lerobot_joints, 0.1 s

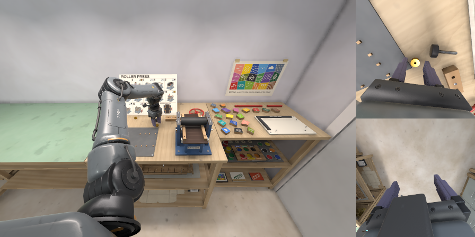R joints -18 139 35 110 -79 45 138, 420 -330 260, 0 0 -100, 0 -100 0, 94. L joints 35 116 -76 69 -61 32 11, 97 823 25, 0 0 -100, 69 72 0, 42. Torso joints 558. Base. Head 83 36. Camera 171 87 602, 10 80 -59, 99 -12 0
{"right_j1.pos": -18.1, "right_j2.pos": 138.6, "right_j3.pos": 35.1, "right_j4.pos": 109.9, "right_j5.pos": -78.5, "right_j6.pos": 45.0, "right_j7.pos": 137.8, "right_grip.pos": 100, "left_j1.pos": 35.4, "left_j2.pos": 115.7, "left_j3.pos": -76.0, "left_j4.pos": 68.8, "left_j5.pos": -61.3, "left_j6.pos": 32.5, "left_j7.pos": 10.7, "left_grip.pos": 45, "t1.pos": 557.8, "forward.pos": 0.0, "left.pos": 0.0, "turn_left.pos": 0.0, "pan.pos": 83.0, "tilt.pos": 36.5}

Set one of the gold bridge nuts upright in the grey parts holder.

{"right_j1.pos": -18.1, "right_j2.pos": 138.6, "right_j3.pos": 35.1, "right_j4.pos": 109.9, "right_j5.pos": -78.5, "right_j6.pos": 45.0, "right_j7.pos": 137.8, "right_grip.pos": 100, "left_j1.pos": 36.4, "left_j2.pos": 114.9, "left_j3.pos": -77.8, "left_j4.pos": 68.8, "left_j5.pos": -59.9, "left_j6.pos": 31.9, "left_j7.pos": 11.3, "left_grip.pos": 45, "t1.pos": 557.9, "forward.pos": 0.0, "left.pos": 0.1, "turn_left.pos": 0.0, "pan.pos": 82.9, "tilt.pos": 36.5}
